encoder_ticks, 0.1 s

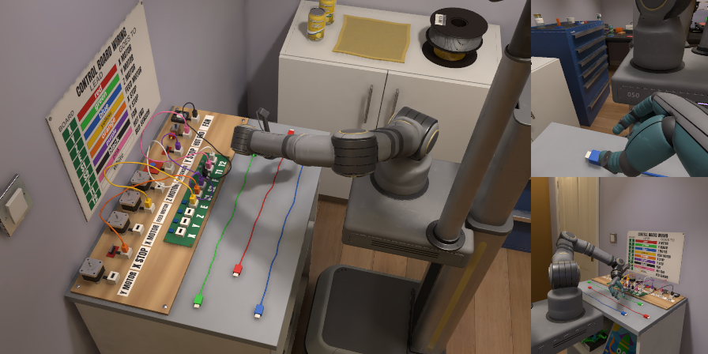R joints -67 63 -68 108 -161 -88 5, 332 -38 940, -1 -71 -70, -99 8 -6, 15, tips 12 20 104, 13 59 106, 5 37 62. Torso joints 572. Base. Camera 163 991 1960, 17 -65 -74, -97 -25 0
1282,2768,1273,3274,222,1044,2110,15,12,20,104,13,59,106,5,37,62,572,0,0,2048

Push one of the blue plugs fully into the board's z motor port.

1260,2887,1306,3283,271,1088,2079,15,12,20,104,13,58,106,5,37,63,572,0,0,2048
